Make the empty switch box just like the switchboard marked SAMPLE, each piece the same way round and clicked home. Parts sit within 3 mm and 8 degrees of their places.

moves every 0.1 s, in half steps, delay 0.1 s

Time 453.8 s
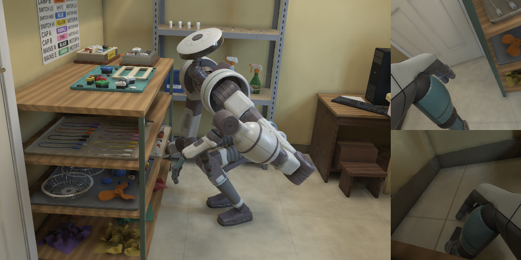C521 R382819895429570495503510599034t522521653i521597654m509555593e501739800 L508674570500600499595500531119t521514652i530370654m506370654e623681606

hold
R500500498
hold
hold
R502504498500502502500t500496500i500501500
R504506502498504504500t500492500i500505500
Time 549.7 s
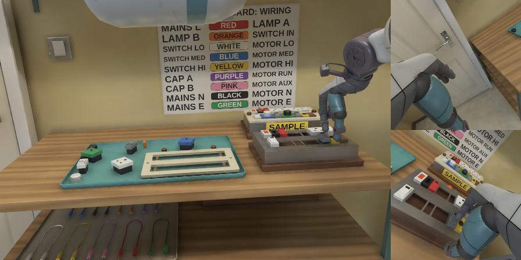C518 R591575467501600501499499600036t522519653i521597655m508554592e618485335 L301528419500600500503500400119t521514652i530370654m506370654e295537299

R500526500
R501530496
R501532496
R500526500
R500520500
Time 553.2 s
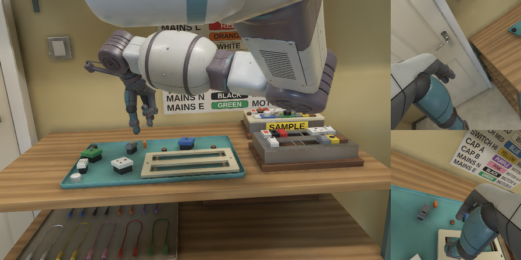C518 R447570490500600500540500592036t522519653i521597655m508554592e542529410 L301528419499600500503500400119t521514652i530370654m506370654e295537300

R367508520500512500500e364506540
R369512521502510500500e366502530
R382520519502508500500e378502520
R401524513502508500500e395504512
R430534510502506500500e422508504
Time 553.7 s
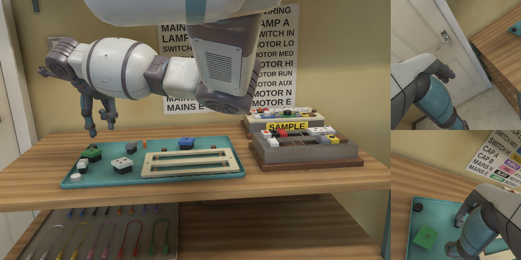C518 R418575494500600500548501588036t522519653i521597655m508554592e510529418 L301528419499600500503500400119t521514652i530370654m506370654e295537299

R454540507502504500500
R481538505
R494530501
R502518500
hold
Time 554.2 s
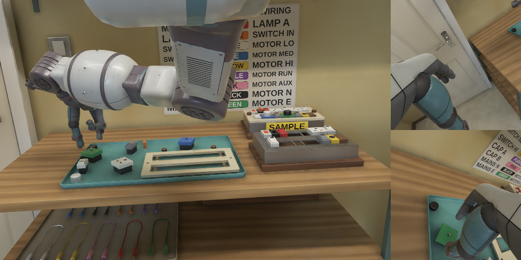C518 R413582495500600500549500587036t522519653i521597655m508554592e502532417 L301528419499600500503500400119t521514652i530370654m506370654e295537300

hold
hold
R500516498
R501530496500498500500
R501542496
R500540500
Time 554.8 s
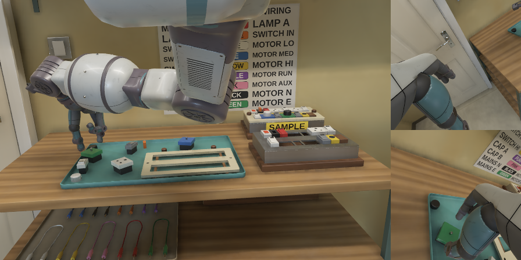C518 R413586495500600500548500588036t522519653i521597655m508554592e502534415 L301528419499600500503500400119t521514652i530370654m506370654e295537299

R500532500500500500500
R500520500
R500508500
hold
hold
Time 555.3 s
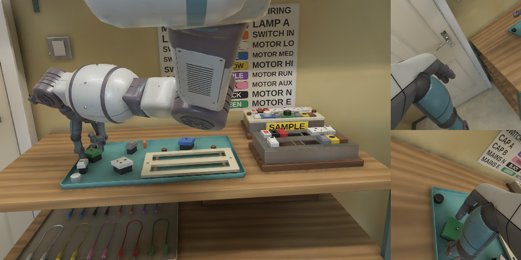C518 R414592495500600500548500588036t522519653i521597655m508554592e502536414 L301527419499600500503500400119t521514652i530370654m506370654e295537299

hold
Rt500504500i501496500
Rt500507500i501493500
Rt500510500
Rt500504500i500495500
Rt500503500i500495500
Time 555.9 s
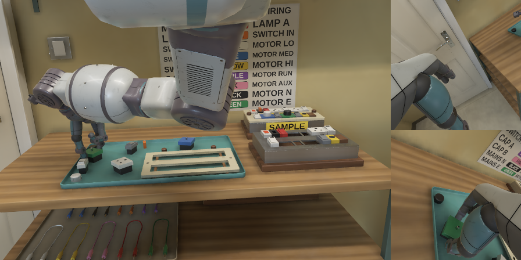C518 R414592495500600500548500588026t522526653i522591655m508554592e502536414 L301528419499600500503500400119t521514652i530370654m506370654e295537299

Rt500501500i500496500
Rt500508498i501491498m500500497
Rt501515497i502486497m500499496
Rt501515497i502485497m500500496
Rt501517497i502484497m500500496
Rm500500496
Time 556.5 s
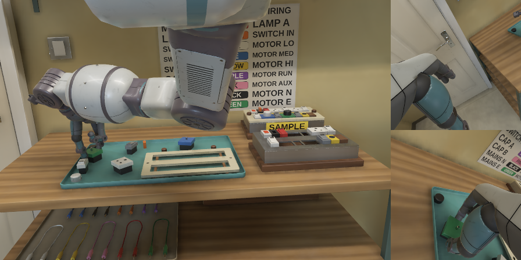C518 R414592495500600500548500588023t521527653i522588654m509554588e502536414 L301528419499600500503500400119t521514652i530370654m506370654e295537299

Rm500500496
Rm500500496
R500488500e503490507
R500466500m500500496e506482511
R512438500e520474513
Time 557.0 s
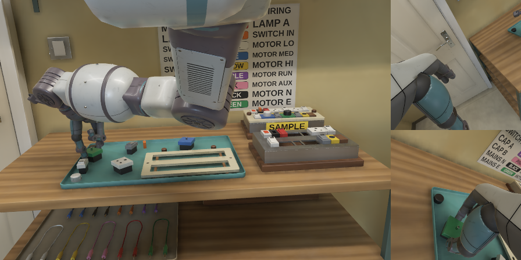C518 R414587495500600500548500588023t521528653i522588655m509554581e502535415 L301528419500600500503500400119t521514652i530370654m506370654e295537299

R531422497500498500500e538474514
R562420493500494500500m500502498e569476510
R595438490498490500500e601482499
R621454490498490500500e623486488
R631466489498490500500e631486477
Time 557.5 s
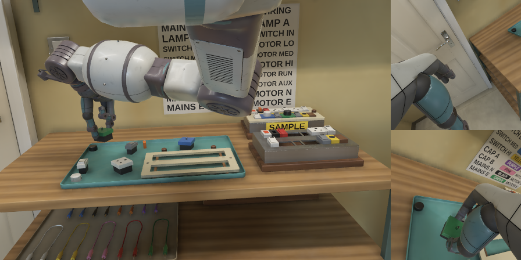C518 R434571493500600501542499591024t521528653i522588655m509556578e522529416 L301527419500600501503501400119t521514652i530370654m506370654e295537299

R634480486498488500500e632488469
R634486486498488500500e631486461
R634490486498488500500e628484455
R634490486498488500500e623482448
R633494488498488500500e620478441
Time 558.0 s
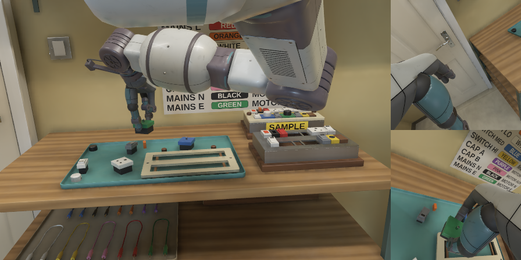C518 R464568489500600501533499594024t521528653i522588655m509556578e555526405 L301528419500600501503501400119t521514652i530370654m506370654e295537299

R633494488498488500500e615474436
R633496488500490500500e610468430
R634498486500490500500e606466425
R632498486500488500500e601462422
R632500486498488500500e593462421
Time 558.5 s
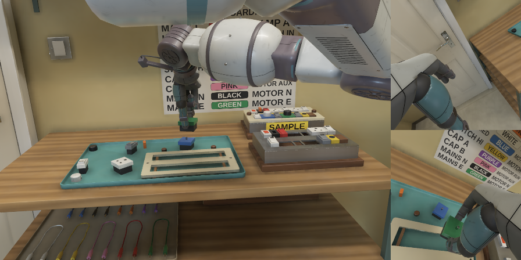C518 R498567486501600501523499597024t521528653i522588655m509556578e583518387 L301528418500600501503501400119t521514652i530370654m506370654e295537299

R633498488498488502500e587458418
R633498488500490502500e579454417
R633502488500490500500e573452418
R631500487500488500500e565450419
R632504486500488500500e558450422
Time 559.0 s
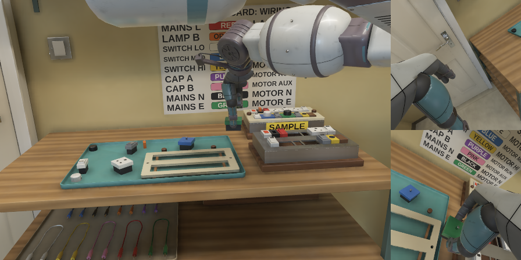C518 R535567482501600500512500599024t521528653i522588655m509556578e602506367 L301528418500600501503501400119t521514652i530370654m506370654e295537299

R633502488500488500500
R632506486500490502500
R633506488500490502500
R625510487500490500500
R613512489500490500500
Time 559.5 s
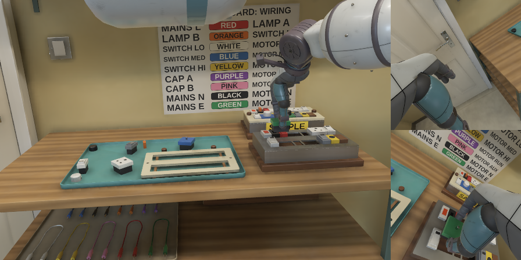C518 R565568478501600500503500600024t521528653i522588655m509556578e613495349 L301527418500600501503501400119t521514652i530370654m506370654e295537299

R590518491500492500500
R570522494500494500500
R543528496
R523528497
R506522499
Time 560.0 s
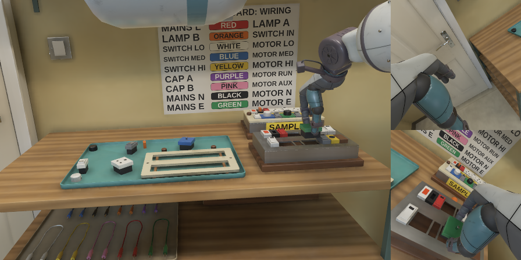C518 R581574477501600500499500600024t521528653i522588655m509556578e615493344 L301528419500600500503500400119t521514652i530370654m506370654e295537299

hold
hold
hold
R498500498500498500500
R498502498t502516497
R498504498
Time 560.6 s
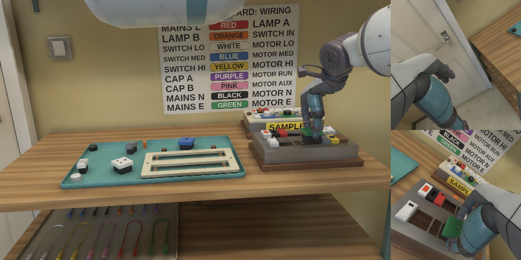C518 R581576476501600500498500600024t521528653i522588655m509556578e614493344 L301528419499600500503500400119t521514652i530370654m506370654e295537300

R500508500
R500510500
R500512500
R500510500
R500510500
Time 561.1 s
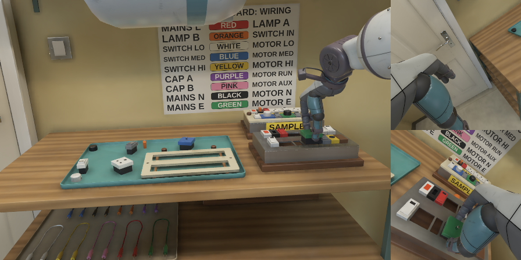C518 R581578476501600500498500600024t522528653i522588655m509556578e614494344 L301528419499600500503500400119t521514652i530370654m506370654e295537300

R500510500
R498512500
R498512500
R500510500e500496502
R500510500
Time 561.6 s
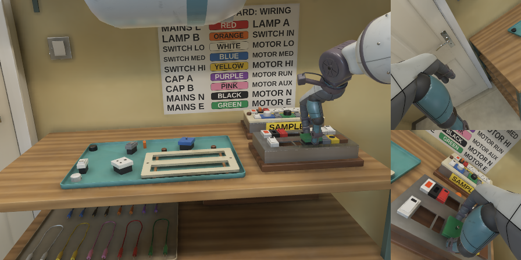C518 R581581476501600500498500600024t521528653i522588655m509556578e614495345 L301528419499600500503500400119t521514652i530370654m506370654e295537300

R500514500
R500514498500500500500
R500500500
hold
hold
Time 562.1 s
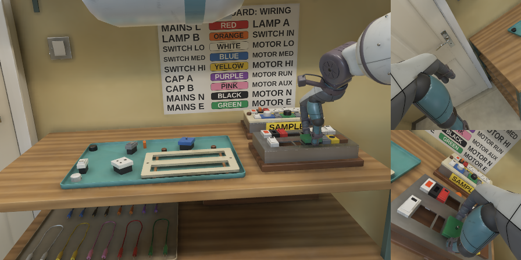C518 R581581476501600500498500600024t521527653i522588655m509556578e614494345 L301528418500600500503500400119t521514652i530370654m506370654e295537299

hold
hold
hold
R500500500t501510498i501491498
R500498500t500502500i500498500
Rt500499500i500501500
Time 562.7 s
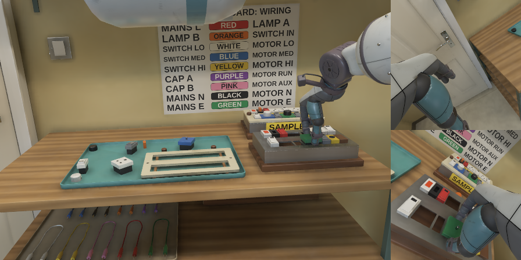C518 R581581476501600501498500600025t521527653i522589655m509556578e614494345 L301527419499600500503500400119t521514652i530370654m506370654e295537299

R500494500
R500486500t500499500i500501500
R500478500t500499500
R500476500t500496500i499504500
R500478500t500495500i499505500m500499506 L500500500
